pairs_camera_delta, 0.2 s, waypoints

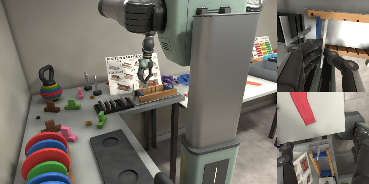R 439 -246 1257, 4 92 40, 28 37 -88, 126, tips 0 -75 145, 23 74 147, 0 74 147, -23 74 147. L 41 -77 1202, -9 94 32, 90 -6 42, 0, tips 0 8 144, 23 -7 146, 0 -7 146, -23 -7 146. Base. Camera 548, -4 -92 -39

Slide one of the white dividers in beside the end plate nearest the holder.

R: position x=-1 y=+0 z=-1 | L: position x=+8 y=+19 z=+12 rotation rx=+0.4 ry=-0.2 rz=+0.2 thumb thumb_x=+0 thumb_y=-29 thumb_z=-19 index index_x=+0 index_y=+17 index_z=-8 middle middle_x=+0 middle_y=+16 middle_z=-8 ring ring_x=+0 ring_y=+16 ring_z=-8 | base forward=+0 left=+0 turn_left=+0.0
